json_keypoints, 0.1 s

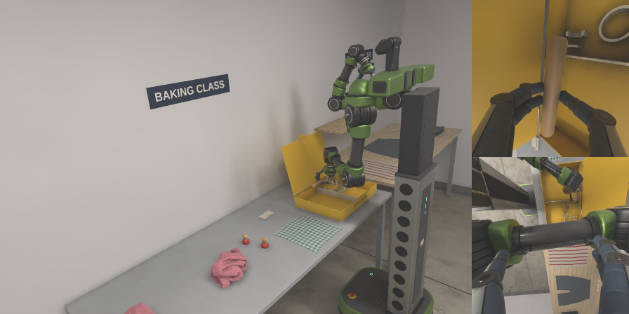R 265 -215 734, 0 0 -100, 100 0 0, 126, tips 0 -75 146, 12 74 147, -12 74 147. L 484 -32 129, 61 2 -79, -79 -2 -61, 20, tips 0 20 144, 12 -16 146, -12 -17 146. Base. Camera -645 1680 1040, 72 -62 -32, -68 -73 -10
{"right": {"points": [265.2, -215.4, 853.8, 191.9, -215.4, 734.0, 338.0, -215.3, 733.6], "thumb": [0.0, -74.8, 145.6], "index": [11.5, 73.6, 146.7], "middle": [-11.5, 73.6, 146.7]}, "left": {"points": [410.7, -34.5, 223.5, 468.2, -32.6, 116.4, 499.6, -31.7, 140.6], "thumb": [0.0, 20.3, 144.2], "index": [11.5, -16.5, 145.9], "middle": [-11.5, -16.6, 145.8]}, "base": [0.0, 0.0, 0.000]}

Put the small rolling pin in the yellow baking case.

{"right": {"points": [265.0, -215.1, 853.8, 191.7, -215.3, 734.0, 337.8, -215.3, 733.7]}, "left": {"points": [410.3, -86.4, 223.2, 472.8, -85.3, 120.0, 492.9, -84.9, 135.3], "thumb": [0.0, 1.3, 137.0], "index": [11.5, -0.8, 139.6], "middle": [-11.5, 0.0, 139.0]}, "base": [0.0, -0.2, 0.000]}
